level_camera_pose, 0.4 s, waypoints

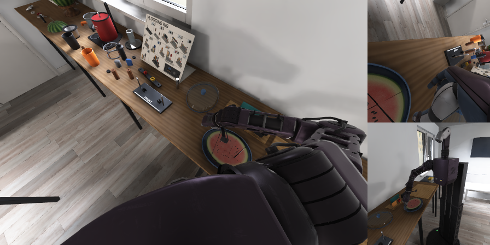R 132 578 295, 34 92 19, -89 25 38, 34, tips 13 6 105, 13 70 105, 5 36 62, -8 34 55, -18 33 50. Base. Head -19 61. Camera 692, 0 88 48, 100 0 0
R533645324534592519411525538034t500500500i500500500m500500500r500500500l500500500 B500500500 E500500

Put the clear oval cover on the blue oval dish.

R532643360535587534417512554027t500505500i500496500l500500499 E500499
